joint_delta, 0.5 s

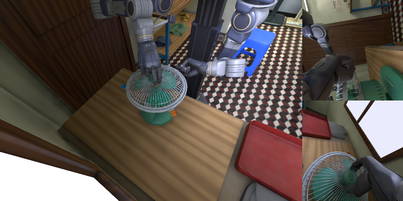R joints 31 97 -75 102 83 -70 29, 465 0 280, 0 1 -100, 70 71 1, 46, tips 15 15 124, 24 76 125, 6 76 125, -10 43 56, -22 42 51. L joints 75 -6 -59 129 73 -104 -121, 344 46 191, 69 -55 -47, 55 82 -15, 0, tips 32 -78 94, 29 -110 121, 5 -40 64, -10 -37 59, -22 -38 55. Torso joints 568. Base. Camera 788 240 686, -44 -38 -82, -56 82 -8

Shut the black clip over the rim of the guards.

R500500499500499500500485t502527494i498486498m501487496r500500500l501499501 L477624472499568593583500t500500500i500500500m500500500r500500500l500500500 B500500500
